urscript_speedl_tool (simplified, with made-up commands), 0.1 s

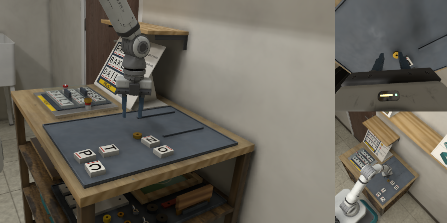R -86 352 904, 0 100 0, 99 0 15, 40. Base. Camera 434, 3 35 94, 100 -9 0

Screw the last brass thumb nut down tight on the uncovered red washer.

speedl(in_tool([-0.066, 0.033, 0.063, 0.03, 0.02, -0.23]), a=5)
rq_move(162)
set_base([0.000, 0.000, 0.00])
